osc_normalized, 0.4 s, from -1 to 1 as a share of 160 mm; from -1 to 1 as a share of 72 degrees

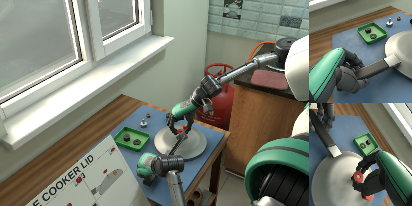R 508 -44 82, 0 -1 -100, 80 60 0, 26, tips 16 26 124, 24 67 125, 7 67 126, -10 43 56, -22 41 51. L 477 145 45, 9 -40 -91, -99 -12 -4, 26, tips 16 -25 124, 21 -66 126, 4 -65 125, -12 -65 122, -28 -63 109. Base. Camera -2 690 819, 54 -62 -56, -76 -64 -3

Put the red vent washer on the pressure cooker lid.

[0.002, -0.001, -0.052, 0.000, 0.000, 0.000, 0.78, 0.000, 0.000, 0.000, 0.000, 0.000, 0.000, 0.000, 0.000, 0.000, 0.000, 0.000, 0.000, 0.000, 0.000, 0.000, 0.000, 0.000, 0.000, 0.000, 0.000, 0.000, 0.77, 0.000, 0.000, 0.000, 0.000, 0.000, 0.000, 0.000, 0.000, 0.000, 0.000, 0.000, 0.000, 0.000, 0.000, 0.000, 0.000, 0.000, 0.000]
